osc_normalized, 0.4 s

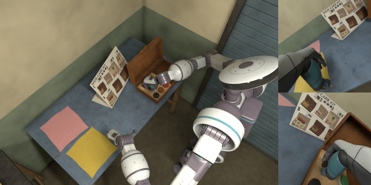R 583 -93 88, -5 -4 -100, 99 -10 -5, 18, tips 22 38 153, 30 78 154, 6 76 154. L 540 413 102, 1 0 -100, -100 4 -1, 50, tips 21 -23 153, 30 -93 155, 5 -93 155. Base. Camera 105 748 1608, 30 -43 -85, -83 -56 0

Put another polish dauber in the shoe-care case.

[0.001, 0.000, -0.025, 0.000, 0.000, 0.000, 0.94, 0.000, 0.000, 0.000, 0.000, 0.000, 0.000, 0.000, 0.000, 0.000, 0.000, 0.000, 0.000, 0.000, 0.000, 0.000, 0.16, 0.000, 0.000, 0.000, 0.000, 0.000, 0.000, 0.000, 0.000, 0.000, 0.000, 0.000, 0.000]
